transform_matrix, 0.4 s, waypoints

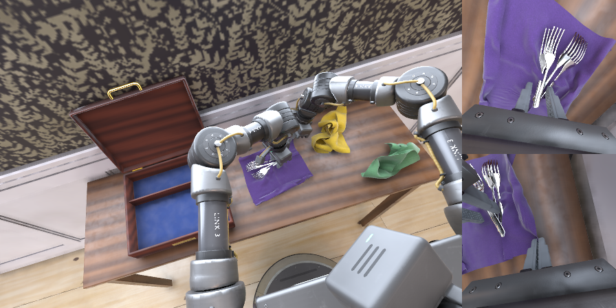R 628 -98 18, 1 37 -93, 100 0 0, 2. L 544 -16 27, 0 0 -100, 96 27 0, 28. Base. Camera 128 145 883, 51 -1 -86, -26 -95 -15
right matrix: 0.003 1.000 0.005 0.628 0.929 -0.004 0.370 -0.098 0.370 0.004 -0.929 0.018; gripper: 0.002
left matrix: -0.274 0.962 0.004 0.544 0.962 0.274 0.003 -0.016 0.001 0.005 -1.000 0.027; gripper: 0.028
base: 0.000 0.000 0.000

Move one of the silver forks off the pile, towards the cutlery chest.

right matrix: 0.002 1.000 0.006 0.628 0.929 -0.004 0.369 -0.097 0.369 0.005 -0.929 0.019; gripper: 0.000
left matrix: -0.273 0.962 0.006 0.544 0.962 0.273 0.002 -0.016 0.000 0.006 -1.000 0.020
